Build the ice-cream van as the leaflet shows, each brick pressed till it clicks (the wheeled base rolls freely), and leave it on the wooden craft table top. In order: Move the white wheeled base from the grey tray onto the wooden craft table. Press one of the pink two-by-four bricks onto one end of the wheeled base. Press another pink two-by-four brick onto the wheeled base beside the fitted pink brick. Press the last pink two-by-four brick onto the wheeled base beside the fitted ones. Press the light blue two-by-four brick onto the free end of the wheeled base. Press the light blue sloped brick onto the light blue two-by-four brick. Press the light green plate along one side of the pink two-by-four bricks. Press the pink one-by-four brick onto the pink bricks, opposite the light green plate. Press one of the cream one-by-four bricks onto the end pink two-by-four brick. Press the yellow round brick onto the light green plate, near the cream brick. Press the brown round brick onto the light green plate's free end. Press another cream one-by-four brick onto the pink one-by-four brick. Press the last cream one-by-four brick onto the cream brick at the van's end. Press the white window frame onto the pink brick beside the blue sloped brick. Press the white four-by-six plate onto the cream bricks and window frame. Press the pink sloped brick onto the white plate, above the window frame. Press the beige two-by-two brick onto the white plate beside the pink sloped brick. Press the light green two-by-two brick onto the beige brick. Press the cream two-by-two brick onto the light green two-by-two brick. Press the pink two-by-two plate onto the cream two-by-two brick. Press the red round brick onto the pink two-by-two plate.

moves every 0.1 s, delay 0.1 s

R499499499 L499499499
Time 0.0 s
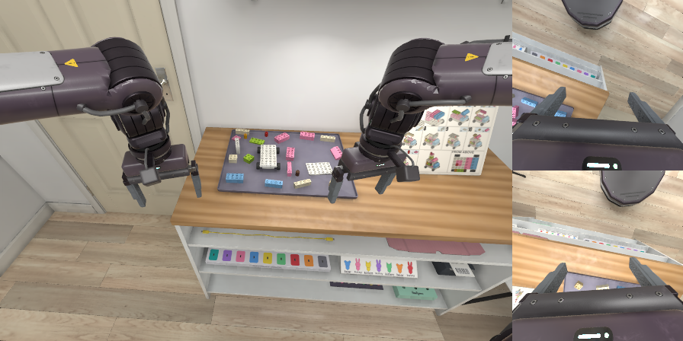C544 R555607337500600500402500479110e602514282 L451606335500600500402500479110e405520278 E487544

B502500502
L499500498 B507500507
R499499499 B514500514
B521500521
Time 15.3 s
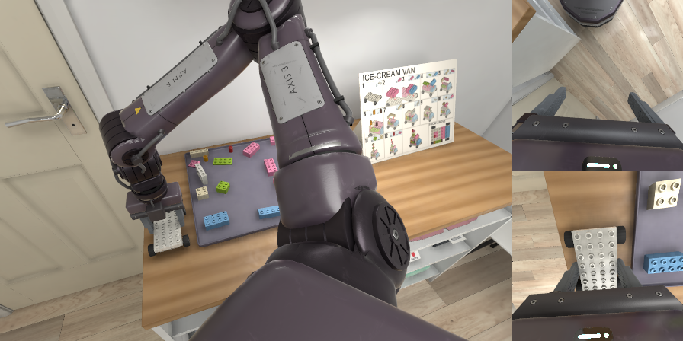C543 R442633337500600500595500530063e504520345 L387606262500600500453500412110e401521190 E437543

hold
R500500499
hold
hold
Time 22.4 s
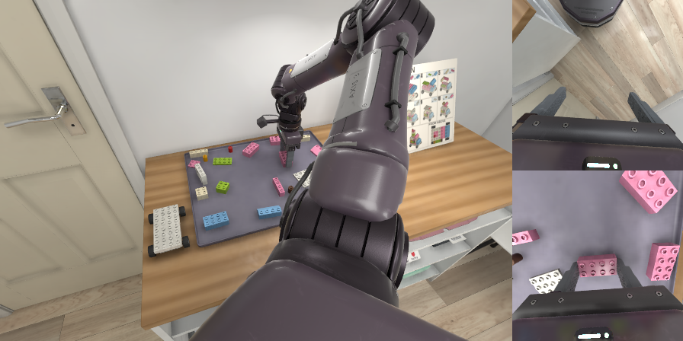C543 R525635406501600500482500598062e544522344 L387606262500600500453500412110e401521190 E437543

R498491496500504500500
R493484492500507499500
R482481484500512500500
R473482475500515500500
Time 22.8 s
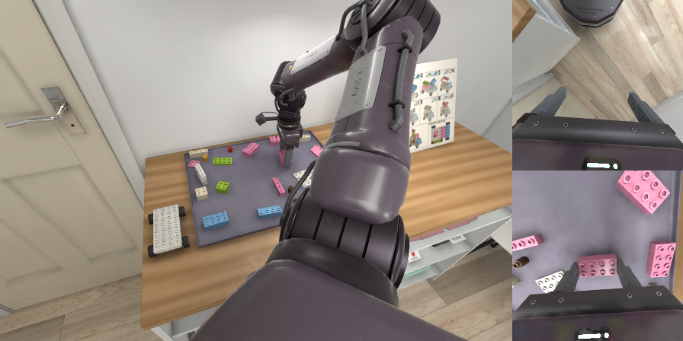C543 R523632405500600500488500599062e545520342 L387606262500600500453500412110e401521190 E437543

R467484470500516500500
R464488466500517500500
R464491465500517500500e505503499
R464492465500517500500
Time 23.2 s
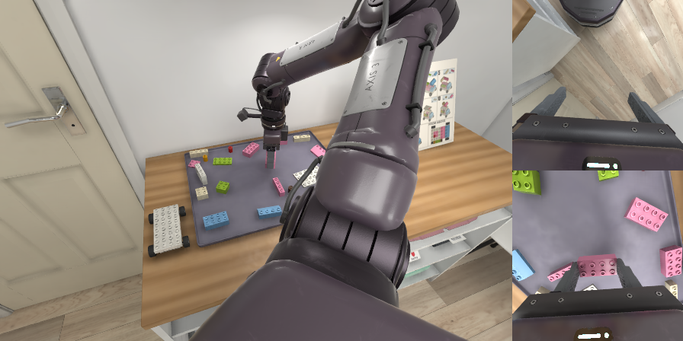C543 R509626393500600500513500599062e547517339 L387606262500600500453500412110e401521190 E437543

R465493465499517500500
R464495464499516501500
R465496463500516501500
R466496462500517500500
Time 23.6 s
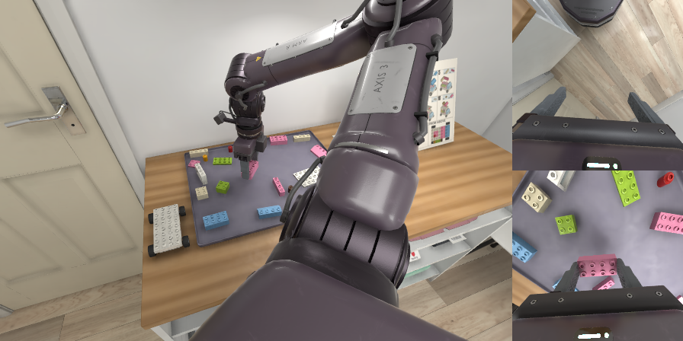C543 R492623378500600500538500593062e548519340 L387606262500600500453500412110e401521190 E437543

R466497462500517500500
R466497462500517500500
R467497462500517500500
R467498461499517501500
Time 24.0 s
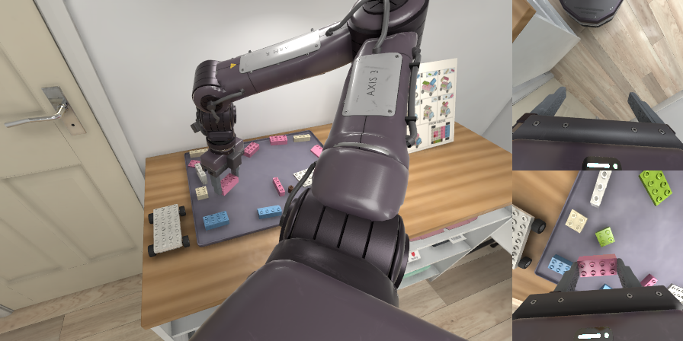C543 R477621362501600500560499580062e543523344 L387606262500600500453500412110e401521190 E437543

R467499461499517501500
R467499461500517501500
R468500460500517500500
R469501460500517501500
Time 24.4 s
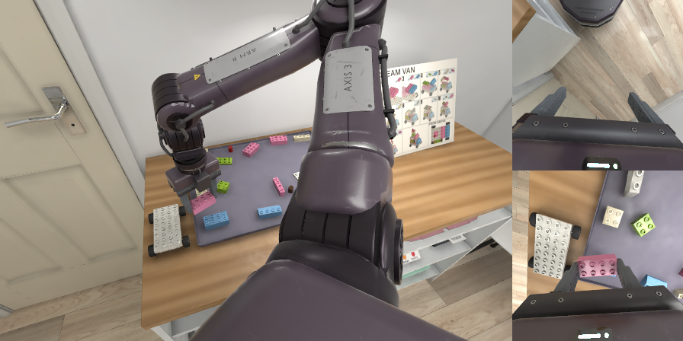C543 R462621345500600500579500561062e529520347 L387606262500600500453500412110e401521190 E437543

R471502462500517501500
R474503466499516501500
R481505474499514500500
R489506484500511500500
